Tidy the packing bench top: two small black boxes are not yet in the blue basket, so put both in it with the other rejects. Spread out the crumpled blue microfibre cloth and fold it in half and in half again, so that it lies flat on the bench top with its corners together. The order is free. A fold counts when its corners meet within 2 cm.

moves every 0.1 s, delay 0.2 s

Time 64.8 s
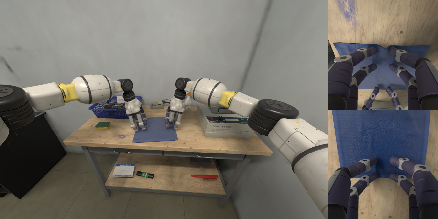C528 R513632432476597498493500600036t529469734i529530735m471532734r471469734e605560341 L455633428523597502492500600036t529530734i529469734m471468734r471532734e368542330

Rt500504500i500495500m500496500r500504500 Li500504500m500504500r500496500
Rt500504500i500495500m500496500r500504500 Lt500495500i500504500m500504500r500496500
Rt500504500i500495500m500501500r500504500 Lt500495500i500504500m500504500r500496500
Rt500504500i500495500r500504500 Lm500504500r500496500
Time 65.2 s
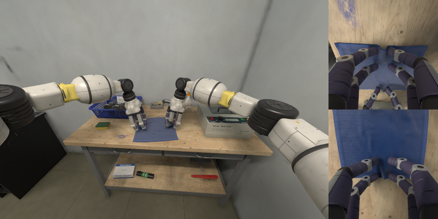C528 R513632432476597498493500600025t529474734i529525735m471528734r471472734e605560341 L455633428523597502492500600027t529525734i529472734m471472734r471527734e368542330

Rt500504500i500495500r500504500 Lt500495500i500503500m500504500r500496500
Rt500504500i500495500m500502501r500499500 Lt500496500i500498500m500504500r500496500
Rt500504500i500495500 Lt500496500i500498501m500504500r500496500
Rt500504500i500495500 Lt500496500m500504500r500496500
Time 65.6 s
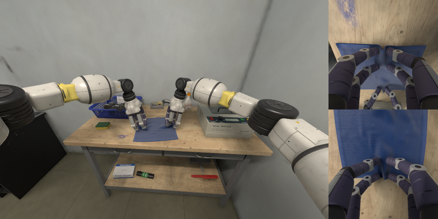C528 R513633432476597498494500600014t529479734i529519735m471529734r471476734e605560341 L455633428523597502492499600019t529519734i529475734m471477734r471522734e368542330

Rt500504500i500495500r500498501 L500504500t500496500i500498501m500504500r500496500
Rt500504500i500495500 Lt500496500m500504500r500496500
Rt500504501i500495500 Lt500496500m500504500r500496500
Rt500504501i500495500 Lt500496500m500504500r500496500
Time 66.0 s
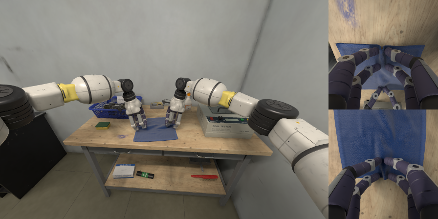C528 R513633432476597498494500600005t529484734i529514735m471528734r471475734e605560341 L455633428523597502492499600015t529515734i529475734m471481734r471518734e368542330

Rt500505500i500495500 Lt500496500m500504500r500496500
Rt500506500i500494500 Lt500496500m500505500r500495500
R500503500t500507499 Lt500496501m500506500r500495500
Rt500507499 Lt500496501r500494500
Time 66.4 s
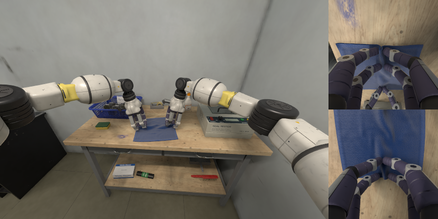C528 R513633432476597498494500600000t529488735i529510736m471529734r471475734e605560341 L455633428523597502492499600010t529511734i529474734m471484735r471515735e368542330

Rt500511495i500484493m500488497r500512497 Lt500496500m500508499r500492499
R500504501t500519490i500471485m500475491r500524491 Lm500507499r500493499
Rt500526486i500461478m500466486r500533486 Lm500507499r500493499
Lt500495498i500506499m500509496r500491496
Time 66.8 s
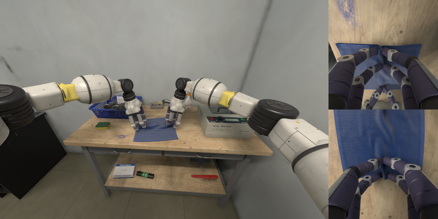C528 R513633432476597498493500600000t529490736i529510737m471524733r471479733e605560341 L455633428523597502492499600006t529506735i529474734m471488736r471511736e368542330

R499501500m500478491 Lt500487494i500519494m500521490r500479490
R499502500 L500503499t500479489i500530488m500532482r500467482
R499503500 L500503500t501478488i500532486m500535480r500465480
L500504500m500535481
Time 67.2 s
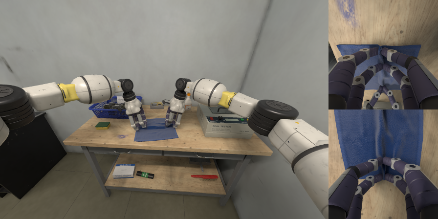C528 R513634432476597498494500600000t529491735i529509736m471515730r471488730e605560341 L455633428523597502492500600002t529504734i529476733m471490735r471509735e368542330

hold
R499503500
hold
hold
R499504500
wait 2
R500494500501501500500 L500494503501501499500
R501482500502502501500 L500483506502503499500
R503464501503504501500t500526487 L501466511504504500500
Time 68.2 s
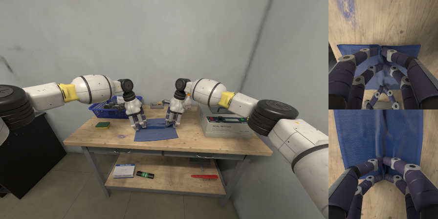C528 R513633432476597499494500600000t529491735i529509736m471515730r471488730e606560340 L455632428523597502493499600002t529504734i529476733m471490735r471509735e368542329

R504452503504505501500 L502455514505505500500
R504447512506504500500 L503449523507505500500
R502450522507503500500 L502452530509504500500
R501457532507502500500 L501458537510502501500
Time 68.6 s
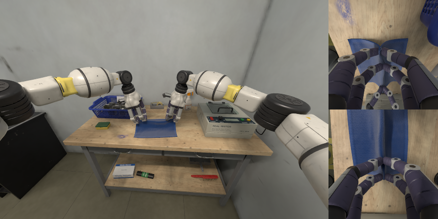C528 R514617434476597506500494600000t529491735i529509736m471515730r471487730e609553340 L455617433524597507499493600002t529504734i529476733m471490735r471509735e369538329

R501462540508501500500 L501460542511500500500
R500464541509500500500 L501464541511499500500
R500469538509500500500 L500469538511499500500
R500475531508501499500 L501475531510499501500
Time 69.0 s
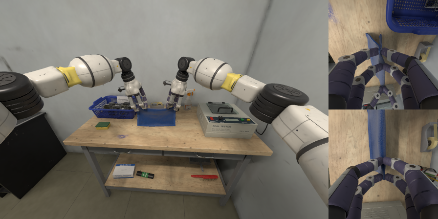C528 R515597450475595516501483599000t529491735i529509736m471515731r471488730e597542339 L456597451525595520502479598002t530504734i529477733m471490735r471509735e381532331

R500484520506501499500 L501484520507499501500
R500492512 L501492511
R500498505503501499500 L499498504503499500500
R500501502
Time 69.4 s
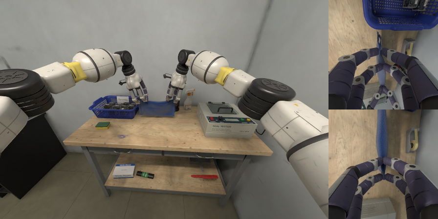C528 R515589460475594522501477597000t529491735i529509736m471515731r471488730e586539338 L456589461524593527502471596002t530504734i529477733m471490735r471509735e388530332

hold
hold
R500500500501500500500
hold
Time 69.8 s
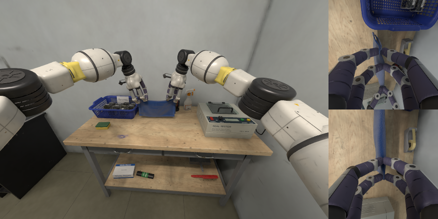C528 R515589460476594524502475597000t529491735i529509736m471515731r471488730e588539338 L456589461524593529502470595002t530504734i529477733m471490735r471509735e386530331

hold
R500500500
L500500500
hold
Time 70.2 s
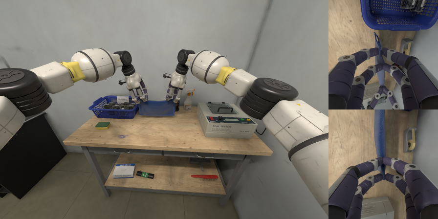C528 R515589460476594525502475597000t529491735i529509736m471515731r471488730e589539338 L456589461524592529502469595002t530504734i529477733m471490735r471509735e386530331

hold
hold
hold
hold
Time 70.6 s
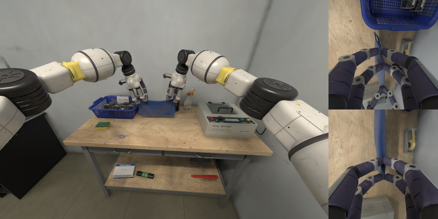C528 R515589460476594525502475597000t529491735i529509736m471515731r471488730e589539338 L456589461524592529502470595002t530504734i529477733m471490735r471509735e386530331

hold
hold
hold
hold
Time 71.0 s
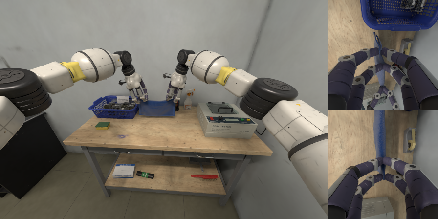C528 R515589460476594525502475597000t529491735i529509736m471515731r471488730e589539338 L456589461524593529502470595002t530504734i529477733m471490735r471509735e386530331

hold
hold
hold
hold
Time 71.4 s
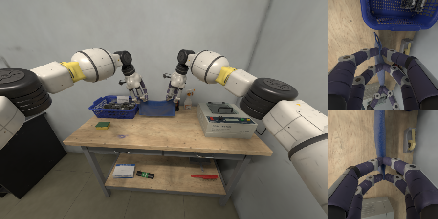C528 R515589460476594525502475597000t529491735i529509736m471515731r471488730e589539338 L456589461524593529502470595002t530504734i529477733m471490735r471509735e386530331

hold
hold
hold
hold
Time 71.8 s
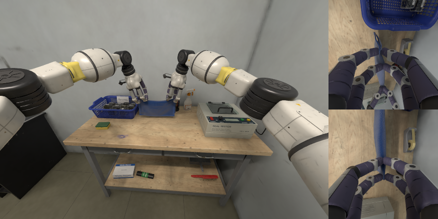C528 R515589460476594525502475597000t529491735i529509736m471515731r471488730e589539338 L456589461524593529502470595002t530504734i529477733m471490735r471509735e386530331

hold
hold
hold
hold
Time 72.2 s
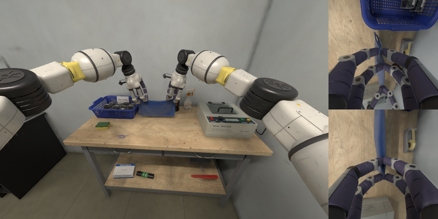C528 R515589460476594525502475597000t529491735i529509736m471515731r471488730e589539338 L456589461524593529502470595002t530504734i529477733m471490735r471509735e386530331

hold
R499506492 L500506492501500500500
R499513483501500500500 L501513483502500500500e471493491
R499519473502500500500 L501519473503500500500
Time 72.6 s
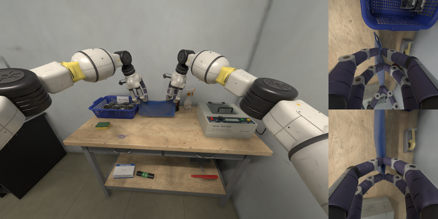C529 R515590459476594525502475597000t529491735i529509736m471515731r471488730e591539338 L456590460524592529502469595002t530504734i529477733m471490735r471509735e384530331

R500522465502500501500 L501522465
R500524459e553508493 L500524458502501499500
R500521461500499501500e539504494 L499520461501501499500
R500511477 L498511477
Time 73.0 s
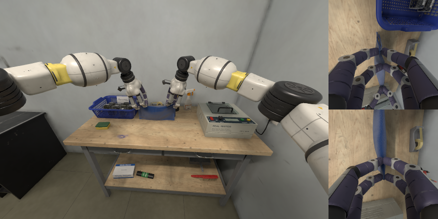C528 R514599446477593530503470595000t529491735i529509736m471515731r471488730e613542336 L456599447523591535501464593002t530504734i529477733m471490735r471509735e365526324

L499503493
hold
hold
hold
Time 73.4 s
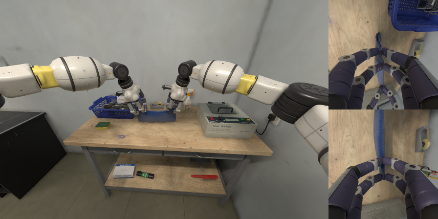C529 R514602440477593530502470595000t529491735i529509736m471515731r471488730e619542335 L456602441524591535502464593002t530504734i529477733m471490735r471509735e360526321

hold
L500501500
hold
hold
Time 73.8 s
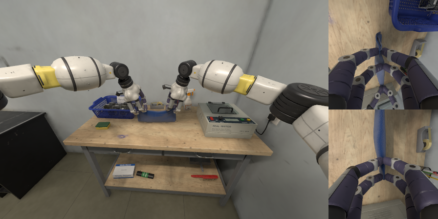C528 R514602440476593529502471596000t529491735i529509736m471515731r471488730e618542335 L456602441524591534502465594002t530504734i529477733m471490735r471509735e360526322

hold
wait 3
R500503491501500500500 L501503491501500500500
R499508481 L501507480
R499514469502500500500 L501512469503500501500
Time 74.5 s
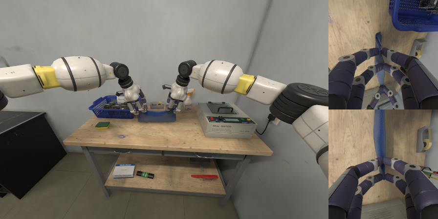C528 R514602440476593529502471596000t529491735i529509736m471515731r471488730e620543335 L456602441524591534502465594002t530504734i529477733m471490735r471509735e359526321

R498519462502500500500 L501518461504500501500
R500526459503500500500 L501525458505500500500
R500529459503499500500 L500529459505501499500e472499482
R500530460503499500500 L499531460504501499500
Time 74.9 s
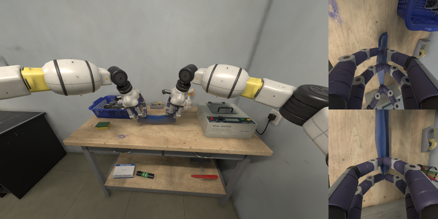C528 R513609426477591533503466594000t529491735i529509736m471515731r471488730e632544332 L456609427523589540501459591002t530504734i529477733m471490735r471509735e348524314

R500530462503499500500 L499530462504501500500
R499525468502499500500 L499525467503501500500
R499519474501499500500e510503496 L499520474502500500500
R500515481 L500515481501500500500
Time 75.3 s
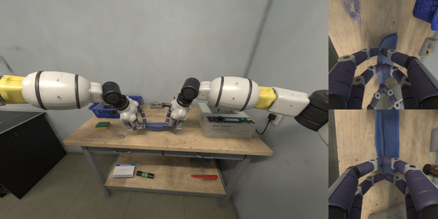C528 R513621410477588541502459591000t529491735i529509736m471516731r471488730e642548328 L456621411524584548502450587002t530504734i529477733m471490735r471509735e338525308

R500514483499500500500 L500514483e496502498
R500512485500500500500 L500512485500501500500e496500497
R500510487 L499510487e497502498
R500506492m500478490 L500506492
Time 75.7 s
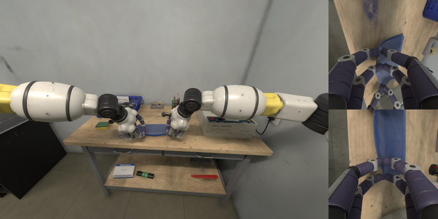C528 R513627401477587542503457590000t529491735i529509736m471516731r471488730e644549327 L456628402524583551501447585001t530504734i529477733m471490735r471509735e335526306

L500502498
hold
hold
hold
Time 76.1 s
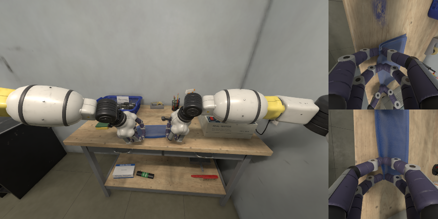C528 R513630399477587543502457590000t529491735i529509736m471516731r471488730e645550327 L456630399524583551502447585001t530504734i529477733m471490735r471509735e335526306

hold
R500499500
L500499500
hold
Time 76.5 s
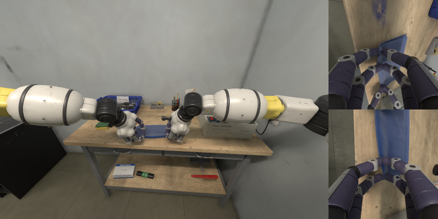C528 R513629399476588542502457590000t529491735i529509736m471516731r471488730e645550327 L456630399524583551502448585001t530504734i529477733m471490735r471509735e335526306

hold
hold
Rt500521489i500468482m500482492r500517492 L500500500501500500500t500483490i500526489m500529484r500471484
R500499499t500501495i500491492m500498498r500501499 L500499500t500503497i500510496m500507493r500493493
R500498500t500483499i500518498m500516503r500482504 Lt500521500i500492501m500481499r500519499
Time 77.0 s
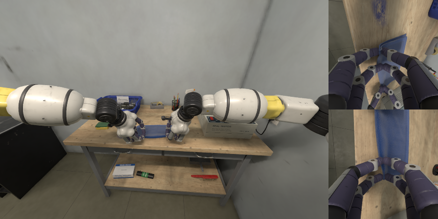C528 R513629399477588542502457590000t529491735i529509736m471516731r471488730e645550327 L456629399524583551502447585002t530504734i529477733m471490735r471509735e335526306

R500498500t500474500i500523499m500522504r500475505 L500498500t500530501i500484502m500476500r500528500
R500499500i500527502m500523504r500474504 L500498500t500531501i500480503m500474502r500527502
R500498500t500486501m500512502r500487502 L500497500t500516501i500489502
R501491499m500503500r500496500 L499490498t500505500
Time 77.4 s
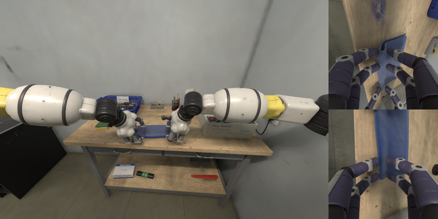C528 R513629398476588542502457590036t529467735i529529734m471535734r471466734e645550327 L456629399524582551502447585043t530534734i529465734m471469734r471532734e335526306

R503481497i500503500 L499480496499501501500t500499500
R508467498 L504468498498508507500t500499500i500501500e510478497
R513458502499500499500 L511463504497517514500e523472504
R522462512498500499500 L519473511495523517500e535478515
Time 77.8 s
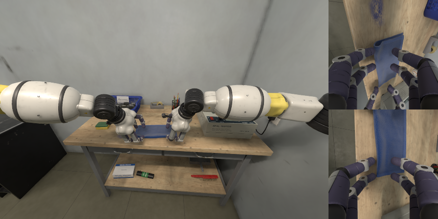C528 R515621398476587542502457590049t529462735i529537735m471538734r471462735e647546325 L456621399524584550508447585051t530538734i529462735m471462734r471538734e335522304

R528473521497500499500 L522489515494526518500e541491525
R533478529497500500500 L525497519494529519500e541514534
R536478531497500500500 L526498520494531518500e540535540
R536478530497500500500 L526499520493532516500e544535538
